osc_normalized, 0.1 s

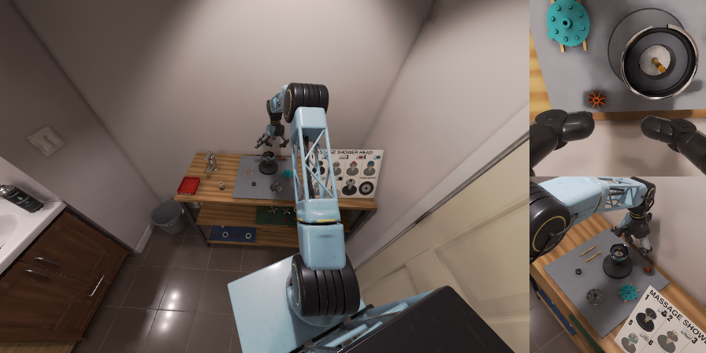R 868 -251 175, 0 -7 -100, 53 85 -6, 43, tips 0 -34 158, 30 125 157, 0 32 160, -30 125 157. Camera 14 173 908, 63 -25 -73, -37 -93 0

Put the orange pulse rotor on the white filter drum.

[0.025, -0.080, -0.081, 0.008, -0.014, 0.001, 0.43, 0.000, 0.000, 0.000, 0.000, 0.000, 0.000, 0.000, 0.000, 0.000, 0.000, 0.000, 0.000]
